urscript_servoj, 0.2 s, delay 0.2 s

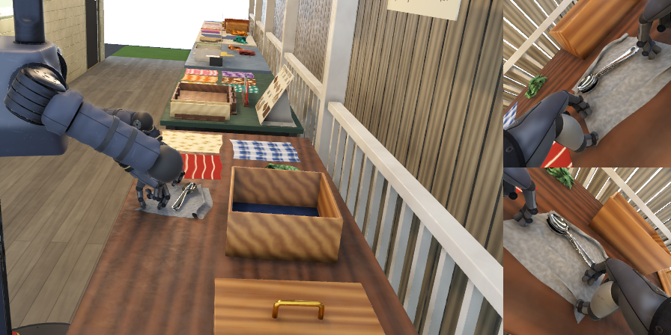R joints 61 5 -105 110 27 -106 122, 368 47 17, -1 1 -100, 97 -26 -1, 35, tips 15 22 124, 24 72 126, 6 71 125, -10 41 66, -22 39 59. L joints 7 52 -27 117 45 -57 8, 449 237 17, -1 0 -100, -86 52 1, 34, tips 15 -22 124, 23 -72 125, 7 -71 125, -10 -40 66, -22 -39 60. Torso joints 693. Base. Camera 152 -1453 686, 32 89 -33, 95 -31 8
servoj([1.0651, 0.0923, -1.8279, 1.9280, 0.4630, -1.8508, 2.1353]) # right
rq_move(162) # right
set_thumb([0.015, 0.022, 0.124]) # right
set_index([0.024, 0.072, 0.126]) # right
set_middle([0.006, 0.071, 0.125]) # right
set_ring([-0.010, 0.041, 0.066]) # right
set_little([-0.022, 0.039, 0.059]) # right
servoj([0.1224, 0.9088, -0.4684, 2.0438, 0.7798, -0.9961, 0.1321]) # left
rq_move(163) # left
set_thumb([0.015, -0.022, 0.124]) # left
set_index([0.023, -0.072, 0.125]) # left
set_middle([0.007, -0.071, 0.125]) # left
set_ring([-0.010, -0.040, 0.066]) # left
set_little([-0.022, -0.039, 0.060]) # left
set_torso([0.693])
set_base([0.000, 0.000, 0.0000])

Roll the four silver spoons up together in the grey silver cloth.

servoj([1.0598, 0.0918, -1.8325, 1.9158, 0.4573, -1.8402, 2.1330]) # right
set_thumb([0.015, 0.021, 0.124]) # right
set_middle([0.006, 0.072, 0.126]) # right
set_little([-0.021, 0.039, 0.059]) # right
servoj([0.1253, 0.8975, -0.4788, 2.0245, 0.7715, -0.9911, 0.1231]) # left
set_index([0.023, -0.072, 0.126]) # left
set_middle([0.006, -0.072, 0.126]) # left
set_ring([-0.010, -0.040, 0.065]) # left
set_little([-0.021, -0.039, 0.059]) # left
